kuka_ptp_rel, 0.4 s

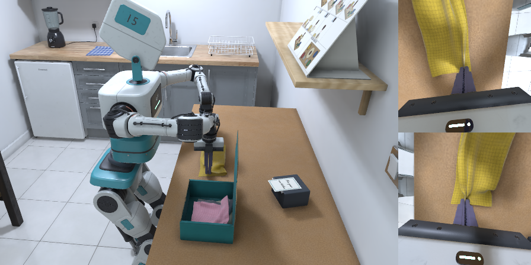R joints 101 23 -112 110 94 -70 -10, 383 -66 825, 0 0 -100, 100 9 0, 3. L joints 86 50 -96 127 83 -84 -8, 350 180 825, 0 0 -100, -100 -9 0, 2. Torso joints 310. Base. Camera 464 -1293 1673, -9 88 -47, 99 10 0

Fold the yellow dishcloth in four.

R: PTP_REL {A1 -0.44, A2 -0.13, A3 -0.31, A4 0.17, A5 -0.61, A6 0.35, A7 0.44}
R: GRIP(0.0)
L: PTP_REL {A1 -0.59, A2 0.07, A3 -0.37, A4 0.28, A5 -0.82, A6 0.39, A7 0.31}
L: GRIP(0.0)
